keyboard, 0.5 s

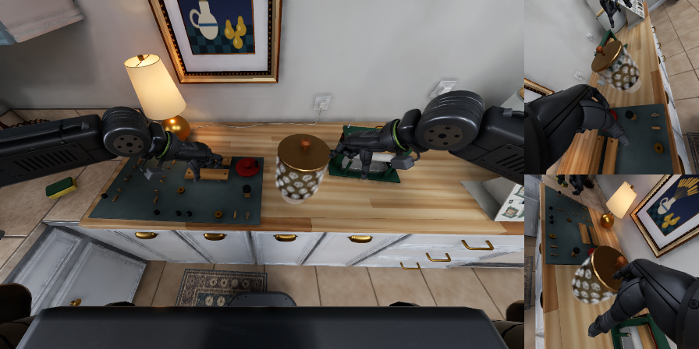R 211 344 298, -1 100 0, -65 -1 76, 58, tips 13 -10 103, 13 85 105, 5 36 62, -9 34 55, -18 33 50. L -159 373 297, -1 100 0, -83 0 -55, 32, tips 14 -8 105, 13 -69 93, 5 -37 62, -9 -34 55, -18 -33 50. Base. Head 0 52. Camera 660, -1 79 61, 100 2 0

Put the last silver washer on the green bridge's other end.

L> d42 f108 e9 x12 thumb 1 -14 -7 index 0 7 0
